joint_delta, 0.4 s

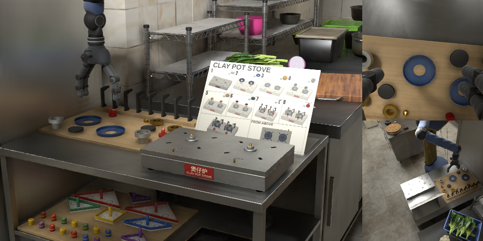R joints 106 65 -134 106 -62 0 67, 637 -531 955, -2 0 -100, 47 88 -1, 128, tips 0 -76 177, 15 74 178, -15 74 178. Torso joints 872. Base. Camera -1323 -909 1450, 96 4 -29, 4 -100 -2

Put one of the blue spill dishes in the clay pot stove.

R398471519406577493442501t500500499i500501499m500501499 T504 B500500500
